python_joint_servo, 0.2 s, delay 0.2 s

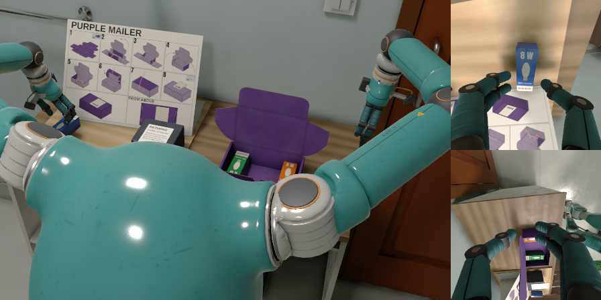R joints 106 68 -95 72 115 -80 -156, 560 -322 223, -1 12 -99, -100 2 1, 30, tips 0 -24 145, 12 23 147, -12 23 147. L joints 73 89 -82 80 103 -53 -93, 511 526 89, 25 -4 -97, 15 99 0, 48, tips 0 33 145, 12 -32 147, -12 -32 147. Torso joints 470. Base. Camera -524 -251 995, 74 19 -64, 28 -96 4
right.servo_j([1.848, 1.195, -1.665, 1.263, 2.012, -1.403, -2.729])
right.gripper.move(0.030)
right.move_thumb(0.000, -0.024, 0.145)
right.move_index(0.012, 0.023, 0.147)
right.move_middle(-0.012, 0.023, 0.147)
left.servo_j([1.268, 1.547, -1.423, 1.392, 1.798, -0.923, -1.631])
left.gripper.move(0.048)
left.move_thumb(0.000, 0.033, 0.145)
left.move_index(0.012, -0.032, 0.147)
left.move_middle(-0.012, -0.032, 0.147)
torso.move(0.470)
base.move(0.000, 0.000, 0.000)

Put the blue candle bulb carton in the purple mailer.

right.move_thumb(0.000, -0.025, 0.145)
left.servo_j([1.209, 1.484, -1.426, 1.339, 1.789, -0.862, -1.648])
left.gripper.move(0.049)
left.move_thumb(0.000, 0.034, 0.145)
left.move_index(0.012, -0.031, 0.147)
